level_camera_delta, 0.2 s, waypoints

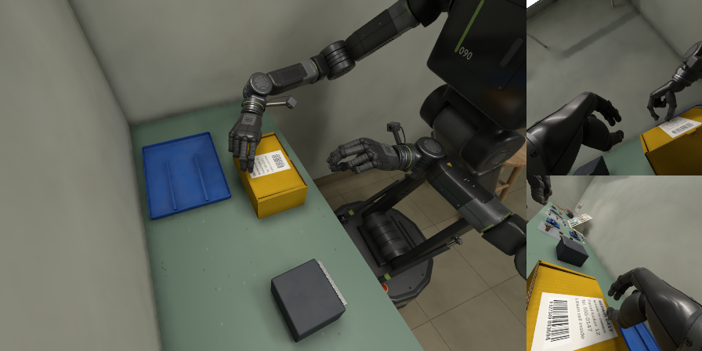R -40 568 498, -10 85 -52, -16 -53 -83, 18, tips 11 31 124, 23 64 125, 6 64 125, -10 40 66, -22 39 60. L 170 505 445, -86 49 -12, 47 87 17, 14, tips 15 -32 125, 24 -61 125, 7 -61 125, -10 -40 66, -22 -39 60. Base. Camera 676, 0 77 63, 100 0 0

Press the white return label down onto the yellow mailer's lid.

R498493504500500500510t496491501i500500500m500500500r500500500l500500500 L499501500500500500499t500500500i500500500m500500500r500500500l500500500 B500500500
